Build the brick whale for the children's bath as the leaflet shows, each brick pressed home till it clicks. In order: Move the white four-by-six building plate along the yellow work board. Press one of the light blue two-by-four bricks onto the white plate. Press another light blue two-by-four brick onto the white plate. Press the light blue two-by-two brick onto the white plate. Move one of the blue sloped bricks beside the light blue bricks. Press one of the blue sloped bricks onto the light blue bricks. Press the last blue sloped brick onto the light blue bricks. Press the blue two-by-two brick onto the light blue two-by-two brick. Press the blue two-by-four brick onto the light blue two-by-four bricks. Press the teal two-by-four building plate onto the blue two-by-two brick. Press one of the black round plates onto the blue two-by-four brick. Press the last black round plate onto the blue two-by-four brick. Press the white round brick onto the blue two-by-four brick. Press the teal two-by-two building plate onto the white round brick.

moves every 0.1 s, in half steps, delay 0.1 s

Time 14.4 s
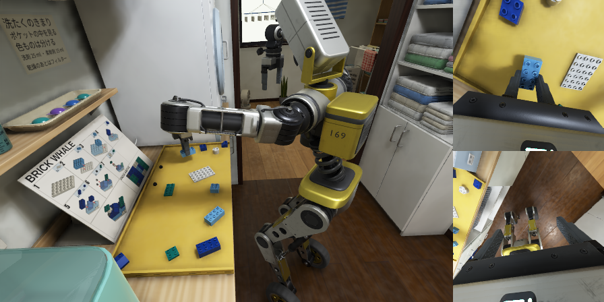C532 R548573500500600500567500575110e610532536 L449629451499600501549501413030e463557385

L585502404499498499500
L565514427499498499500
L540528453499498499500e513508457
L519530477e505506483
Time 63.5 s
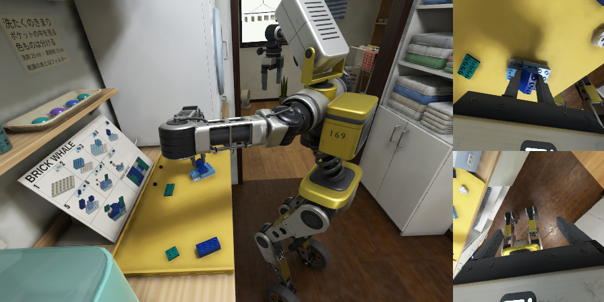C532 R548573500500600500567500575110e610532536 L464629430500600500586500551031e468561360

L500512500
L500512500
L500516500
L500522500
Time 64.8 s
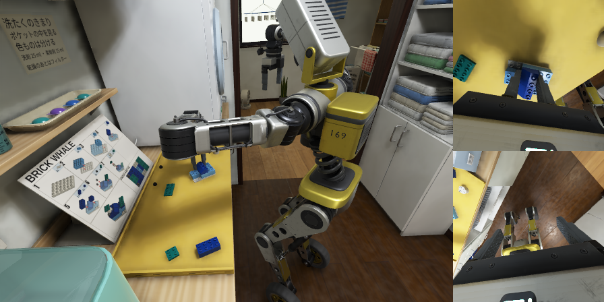C532 R548574500500600500567500575110e610532536 L464633430500600500586500551031e468561360

L500500500500500500509
L500496500
L500474500
L499454504
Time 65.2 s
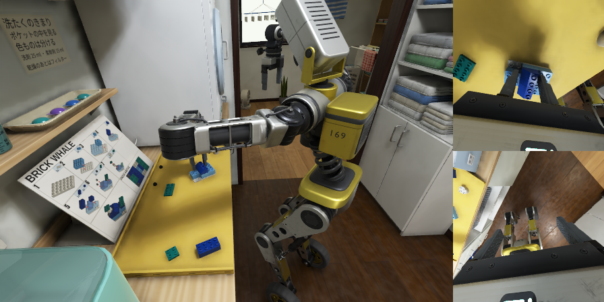C532 R548573500500600500567500575110e610532536 L464633430500600500586500551041e468561360

L499460516500502500500
L499478535500506500503
L498492571499512499500
L497498600500516500504e475474604
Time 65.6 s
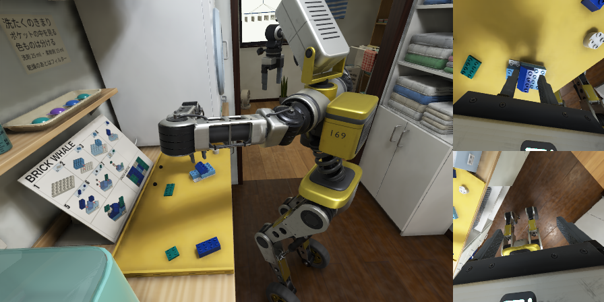C532 R548573500500600500567500575110e610531536 L464625434500600500587500550040e468558363

L498500615500518500500
L496502616500520500500
L498506617500520500500
L499512610501518501500
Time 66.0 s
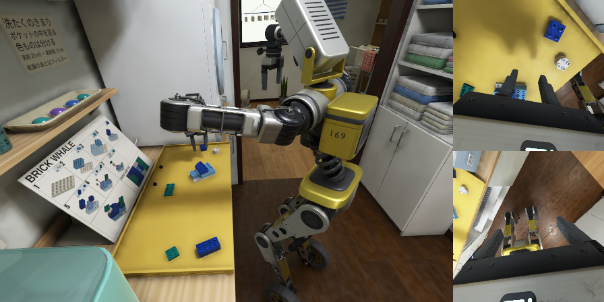C532 R548573500500600500567500575110e610532536 L463625457500600499593500538044e463555387

L498524582501512501500
L498532551501508501500
L498528523
L499518507
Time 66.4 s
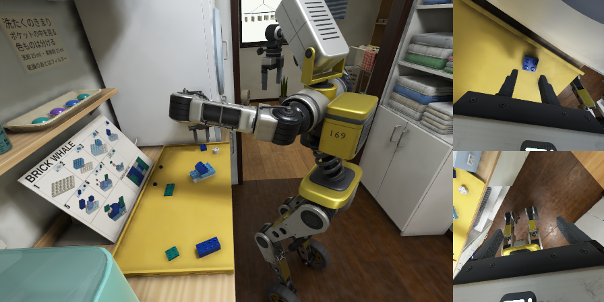C532 R548573501500600500567500575110e610532536 L463629475500600499596500528044e465558405

L499508499
hold
hold
hold
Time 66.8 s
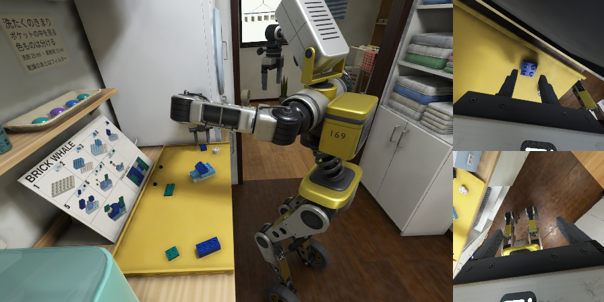C532 R548573500500600500567500575110e610532536 L463632476500600500596500528044e465559406

L499518499
L499536499
L499536499
L500524500500500500460
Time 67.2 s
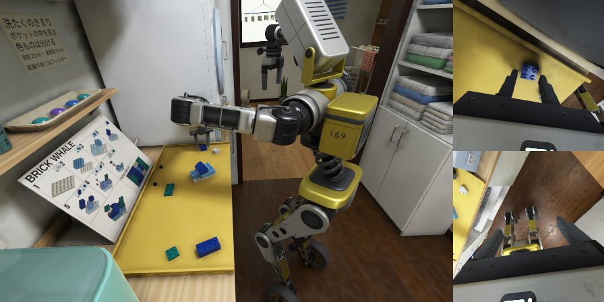C532 R548573500500600500567500575110e610532536 L463636476500600500596500528044e464561407

L500512500500500500460
L500504500500500500468
hold
L500502500
L500492500
L500480500
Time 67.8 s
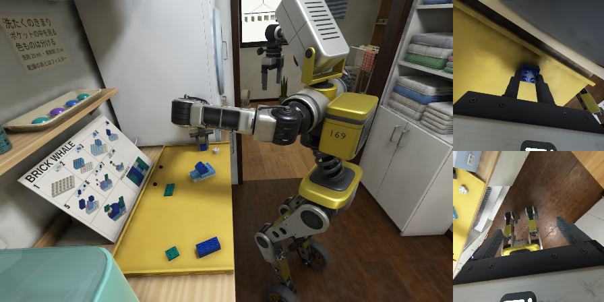C532 R548573500500600500567500575110e610532536 L463638476500600500596500528030e464562407

L501466501e501480496
L500460500e503472494
L498448487500488500500
L497442472500474500500
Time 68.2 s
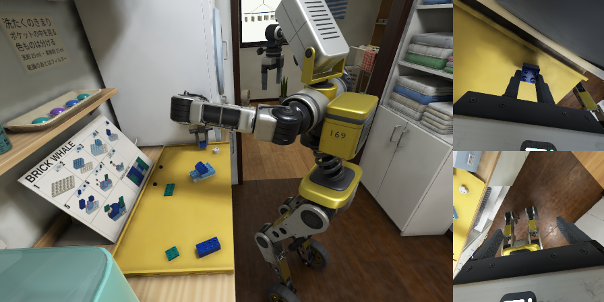C532 R548573500500600500567500575110e610531536 L463633476500600500596500528030e465559406

L493456446500448500500
L492480422500426500500
L492496411499416499500
L492500411499414499500
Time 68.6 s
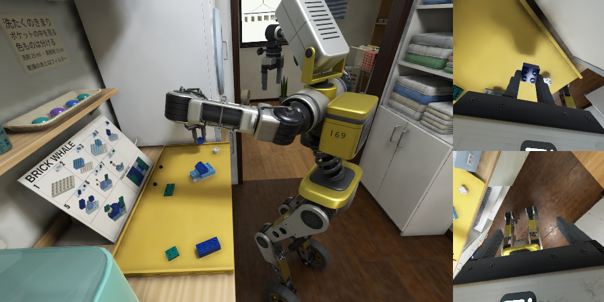C532 R548573501500600500567500575110e610532536 L462623467499600500584500554030e464554394

L492500411500414500500e507498415
L492500411500414500500e513498415
L492500411499414499500e517506413
L492500411499412499500e521514415
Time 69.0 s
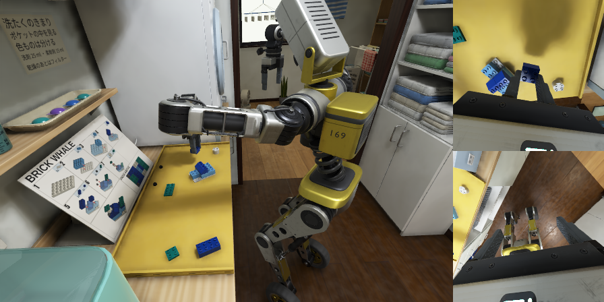C532 R548573500500600500567500575110e610532536 L459623446500600500528500596030e465553375

L492502411500412500500
L492502417500418500500
L493500438499438499500
L497502460497462500500
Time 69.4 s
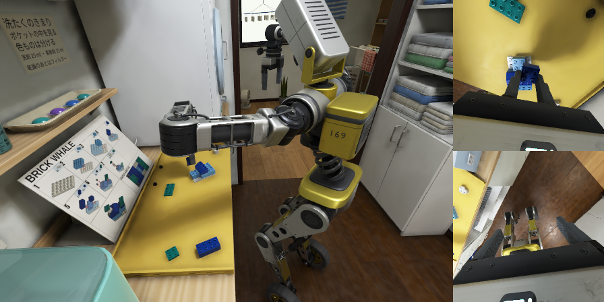C532 R548573500500600500567500575110e610532536 L457623427500600501465499594030e470558356

L500506483499482501500
L500512494
L499510501
L499506501
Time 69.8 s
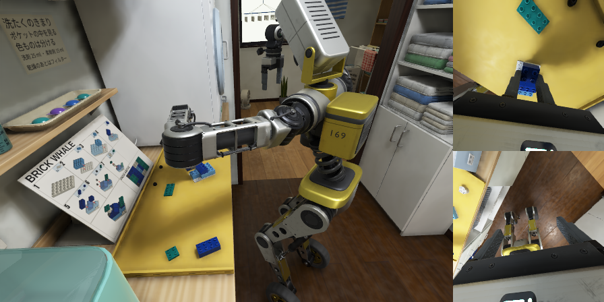C532 R548573500500600500567500575110e610531536 L457625422500600500449500586030e473560352

hold
hold
hold
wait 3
L501510501
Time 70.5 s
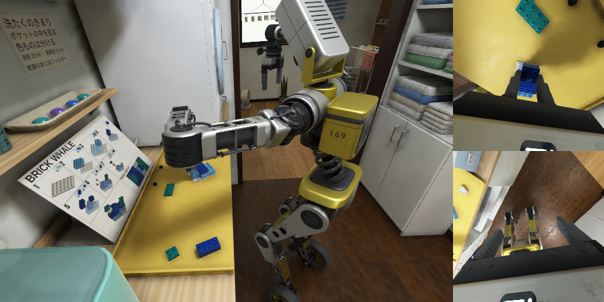C532 R548573500500600500567500575110e610531536 L457625422500600500449500586030e472560352

L503520500500500497500
L503524500
L500522500
L500516500
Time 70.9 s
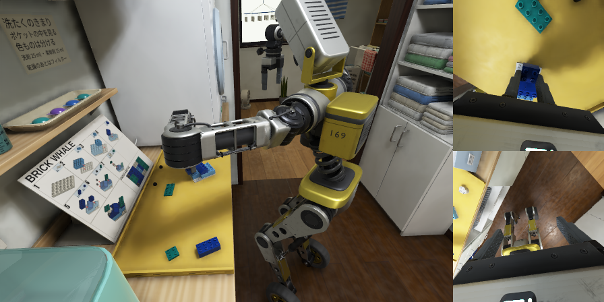C532 R548573500500600500567500575110e610531536 L457629422501600500449501586030e472561352

L500512500
L500514500
L500518500
L500516500
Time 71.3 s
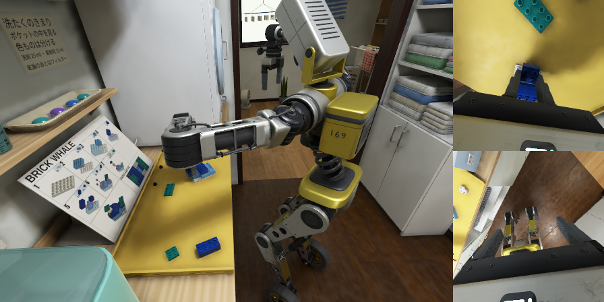C532 R548573500500600500567500575110e610531536 L457632422501600500449501586030e472562353

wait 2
L500510500
L500506500
L500502500
L500500500501500499510
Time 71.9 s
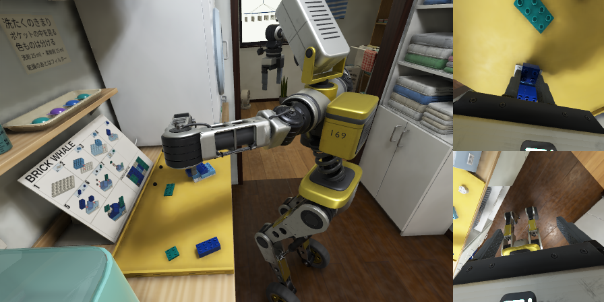C532 R548573500500600500567500575110e610532536 L457632422501600500449500586030e472562353

L500500500501500499509
hold
hold
L500496500
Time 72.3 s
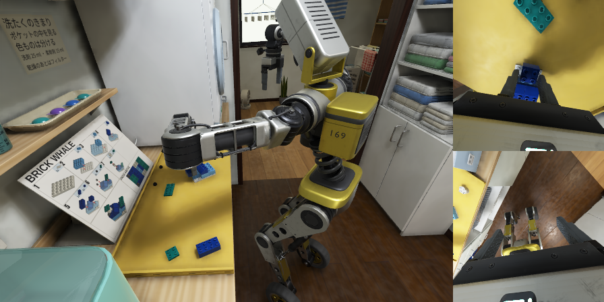C532 R548573500500600500567500575110e610532536 L457632422501600500449500586039e472562353

L500478500
L501462499500498500506
L504466484499492501500
L509480464500482500513
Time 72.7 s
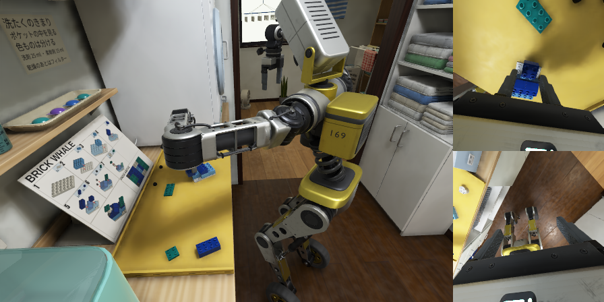C532 R548573501500600500567500575110e610531536 L457627421501600501448500585045e472561352

L519492432500464500500
L527498403500450500512
L529500389500444500500
L531500388499442499507
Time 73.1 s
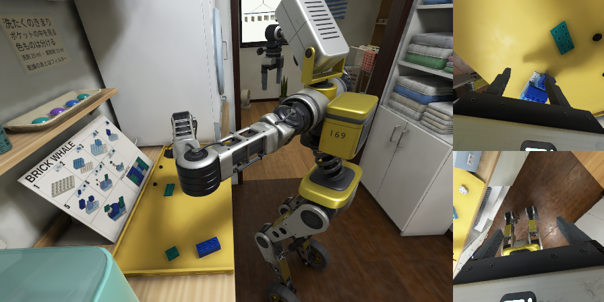C532 R548573500500600500567500575110e610531536 L462625405501600501426500567070e482568339

L531500388497442500500
L532502389497442500500
L531502388499442499500e617530451
L531502388499442499500e618498459
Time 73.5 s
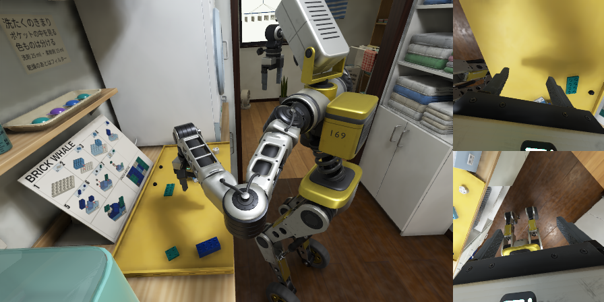C532 R548573500500600500567500575110e610532536 L468625381501600501405500530077e505582323

L531500388497442500500e621470464
L529500386497442500500e613466478
L529504386497444500500e610462487
L528510393499446501500e596478498
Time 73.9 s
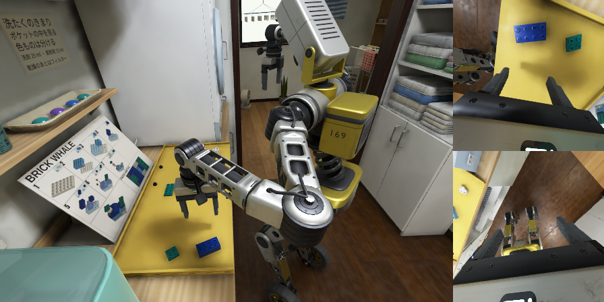C532 R548573500500600500567500575110e610531536 L475625357500600501401501487077e530579315

L523522419499458501500
L515534450500474500500
L505530477
L500516494499498499500
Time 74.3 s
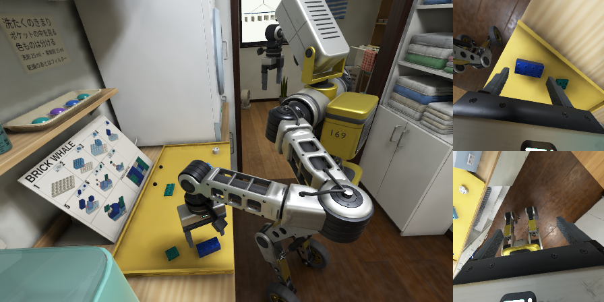C532 R548573500500600500567500575110e610531536 L479630341500600501408500461077e546576316

L500506500
hold
hold
hold
L500520500
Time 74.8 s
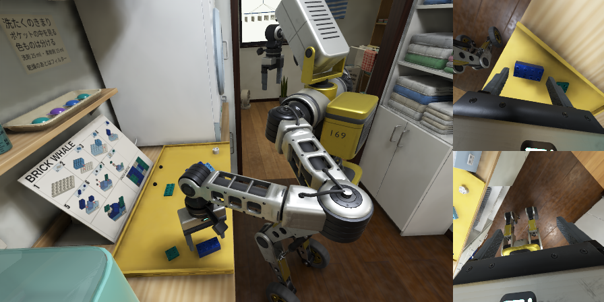C532 R548573500500600500567500575110e610531536 L479632341500600500408500461077e546576316

L500536500
L500534500e499512501
L500522500500500500460
L500512500500500500460
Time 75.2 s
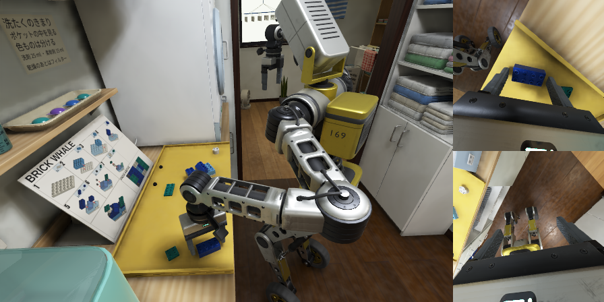C532 R548573500500600500567500575110e610531536 L479637341501600500408500461077e546578316

L500504500500500500460
L500504500500500500490
L500502500500500500490
L500492500500500500490
L500482500
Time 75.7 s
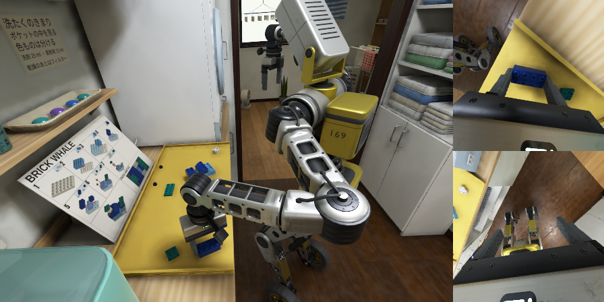C532 R548573500500600500567500575110e610531536 L479638341501600500408501461062e546578316

L503480500
L500482503
L497466517500508500500e490498499
L496446538500518500500e482494496
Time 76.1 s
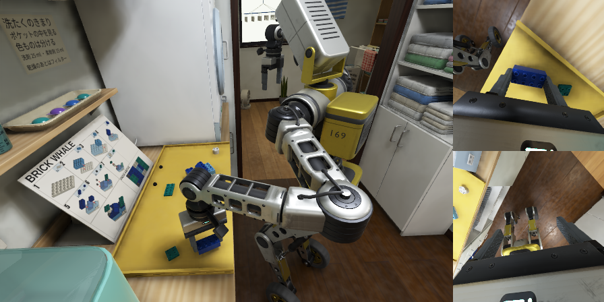C532 R548573500500600500567500575110e610531536 L479634342500600500408500461062e546577316

L496446576500536500500e455492495
L492458609500550500500e425490494
L491478625500556500500e400492500
L491494625501558499500e384492510
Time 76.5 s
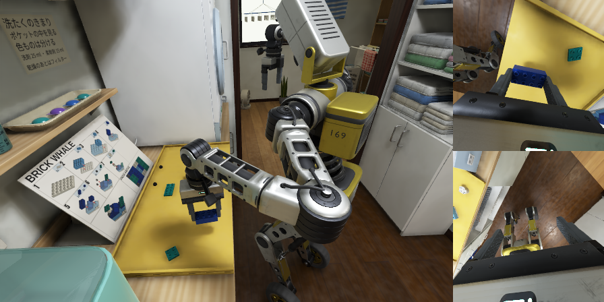C532 R548573500500600500567500575110e610531536 L478624356500600500401500484062e536575315

L491500625501558499500e373490522
L491500625500558500500e365488536
L491500625501558501500
L492500626503558500500
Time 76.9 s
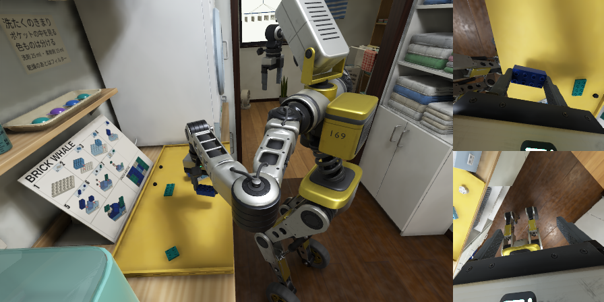C532 R548573500500600500567500575110e610532536 L476623387500600499405500533062e509573320

L492500626501556499500
L489502626501556499500
L489500626501558501500e400482615
L491500619501556501500e418480613
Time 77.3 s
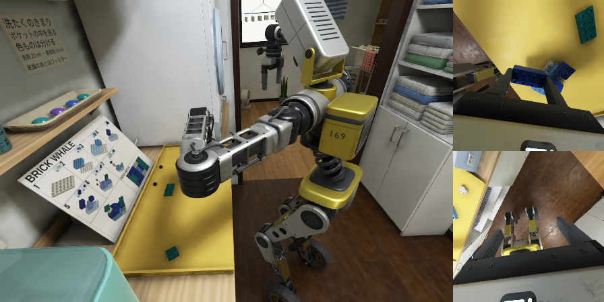C532 R548573500500600500567500575110e610532536 L474623414501600499427501569062e481570339

L493500591501542501500
L495502557501526499500
L498506525503512500500
L499510507
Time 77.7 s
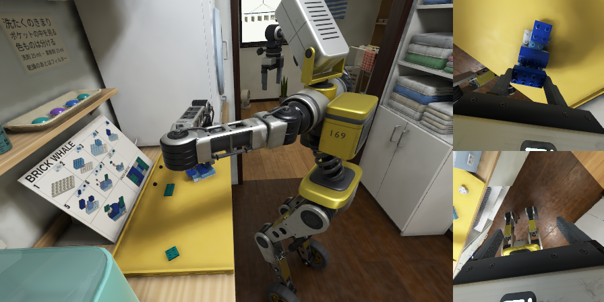C532 R548573501500600500567500575110e610532536 L473624430500600499448501585062e469567358

L499510499500500500500
L499506499
hold
hold
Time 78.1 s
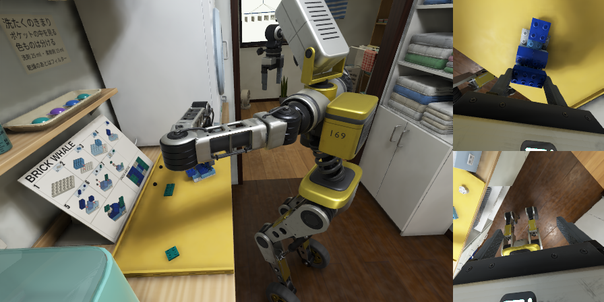C532 R548573500500600500567500575110e610532536 L473625431500600500449500586062e468567359

hold
L500510500
L500522500
L499524499
L499522499
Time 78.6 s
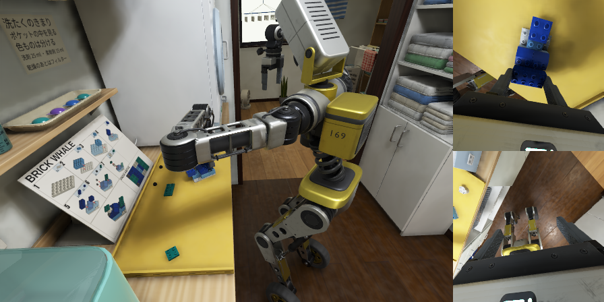C532 R548573500500600500567500575110e610532536 L473628431500600500449500586062e468568359

L499516499
L500512500
L500514500
L500524500
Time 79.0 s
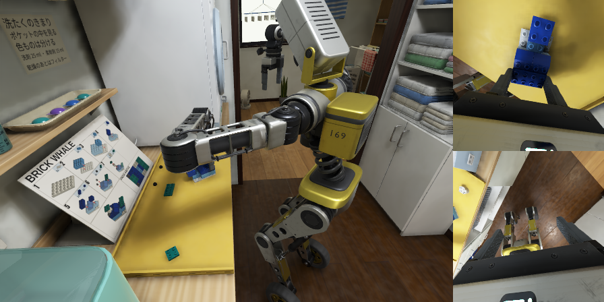C532 R548573500500600500567500575110e610532536 L473631431500600500449500586062e468569359

L500532500
L500536500
L501536499
hold
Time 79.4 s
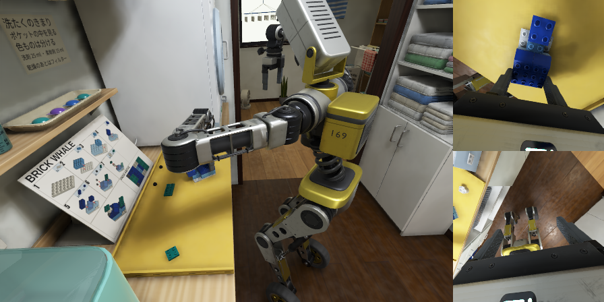C532 R549573500500600500567500575110e610531536 L473632431500600500449500586062e468569360

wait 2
L500522500
L500508500
L500504500
L500500500499500499510
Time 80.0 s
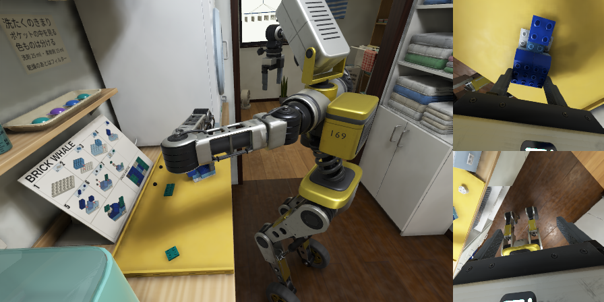C532 R549574500500600500567500575110e610532536 L473632431500600500449500586062e468570359

L500500500499500499509
hold
hold
L500496500
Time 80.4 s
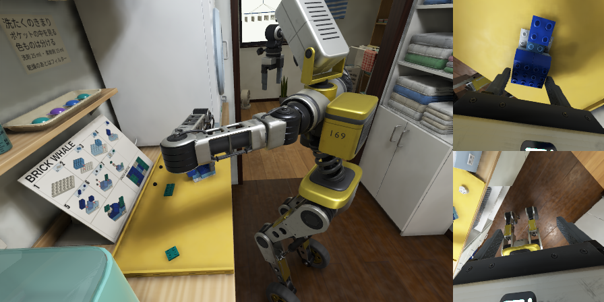C532 R548573500500600500567500575110e610532536 L473632431500600499449501586071e468569360

L500478500
L499462499500502500500
L489466492500506500500
L473480479500512500503
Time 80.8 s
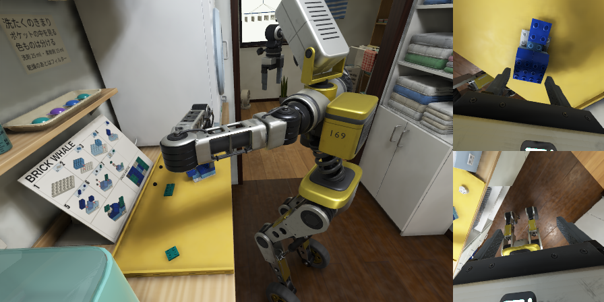C532 R548573500500600500567500575110e610532536 L472626431500600499450501587071e468568359

L446492458500522500500
L423500442500530500500
L413502435500534500500
L411502434500536500503
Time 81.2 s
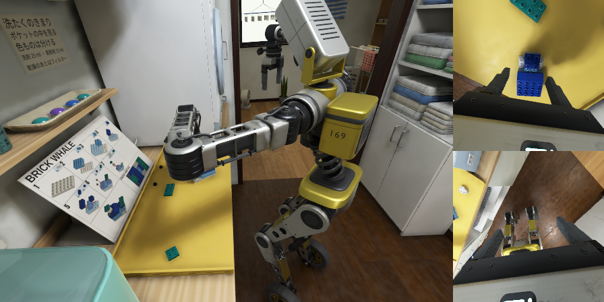C532 R548573500500600500567500575110e610532536 L459625421500600500466500594074e472568352

L413504435500536500500
L417510436500536500500
L436524452499528501500
L461534471500516503500
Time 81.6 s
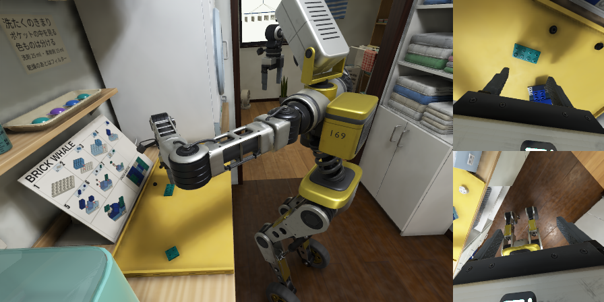C532 R548573500500600500567500575110e610532536 L443626409501600500488500599077e476569345

L481530488500508503500
L494518497
L500508500500500500500
L501502501
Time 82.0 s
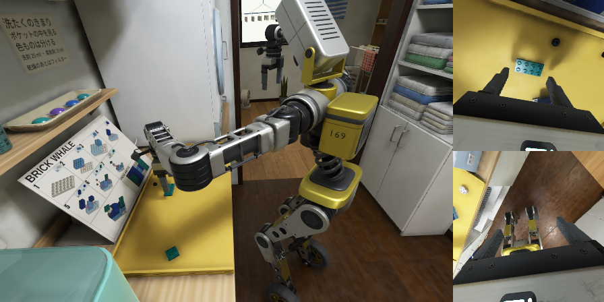C532 R548573500500600500567500575110e610532536 L437632405500600500496500600077e477570345

hold
hold
L503516500
L503532500
L501536499
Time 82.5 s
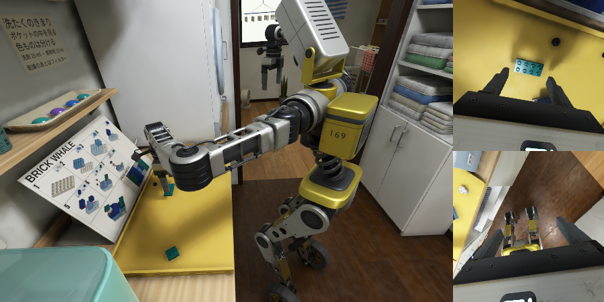C532 R548573500500600500567500575110e610532536 L438632405500600500496500600077e477570345

L500530500
L500520500
L500510500
hold
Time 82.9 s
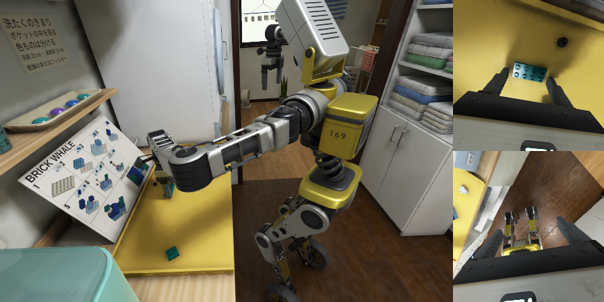C532 R548573500500600500567500575110e610532536 L438639405500600500496500600077e476571345

L500502500500500500460
L500500500500500500460
L500500500500500500460
L500500500500500500490
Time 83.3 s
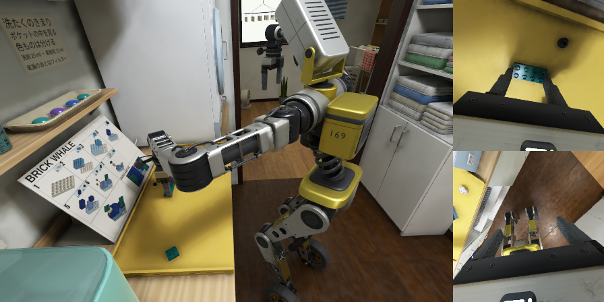C532 R548573500500600500567500575110e610532536 L438640405500600500496500600063e476571345

L500498500500500500490
L500484500500500500490
L501468501500498500500
L511444511500488500500
Re501500501 L527426526500476500500e497482503
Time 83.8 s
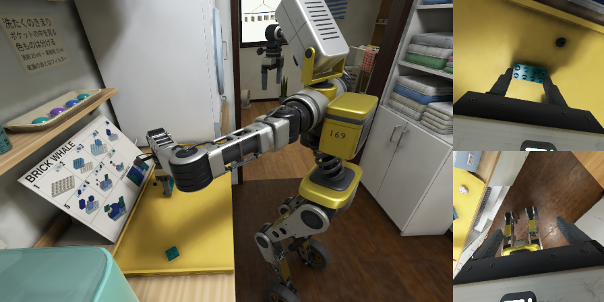C532 R548573500500600500567500575110e610532536 L438637405500600500496500600063e476571345

L552440550500452500500
L570468568500436500500
L562490557499444499500
L540500536500464497500
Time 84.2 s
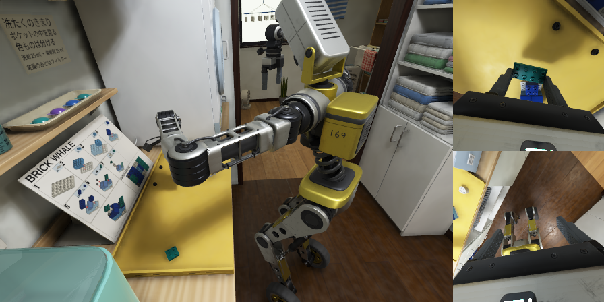C532 R548573500500600500567500575110e610532536 L448625415499600500464500593063e475568347

L517508517501482499500
L506512506
L500512500
hold
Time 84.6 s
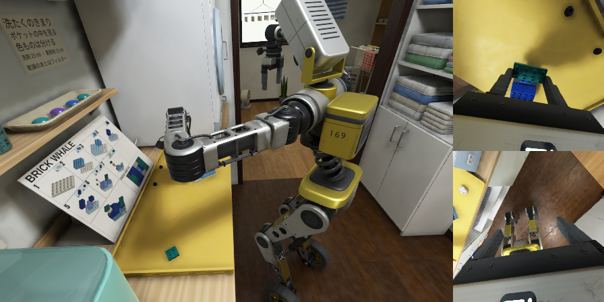C532 R548573500500600500567500575110e610532536 L454626420500600500449500586063e473568350

hold
L500500500
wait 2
L501502501
L501506501
L501508501
